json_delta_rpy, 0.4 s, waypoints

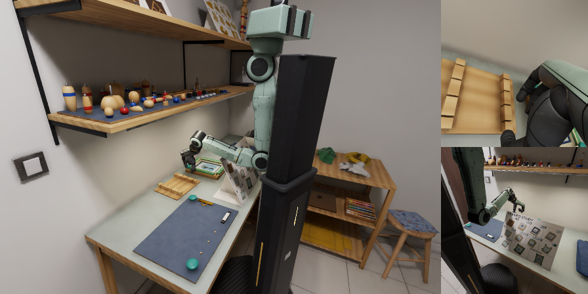R 454 137 150, -1 -6 -100, 99 -12 -1, 35, tips 20 19 136, 20 93 137, 8 53 89, -13 49 79. Base. Camera -497 704 741, 71 -60 -38, -64 -77 3

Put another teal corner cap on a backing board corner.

{"arm": {"position": {"x": -70.6, "y": 31.0, "z": -50.9}, "rotation": {"roll": 2.3, "pitch": -0.2, "yaw": -26.1}, "thumb": {"thumb_x": 0.1, "thumb_y": 0.1, "thumb_z": 0.0}, "index": {"index_x": -0.2, "index_y": 0.0, "index_z": -0.1}, "middle": {"middle_x": 0.0, "middle_y": -0.1, "middle_z": 0.0}, "ring": {"ring_x": 0.0, "ring_y": -0.1, "ring_z": -0.7}}}
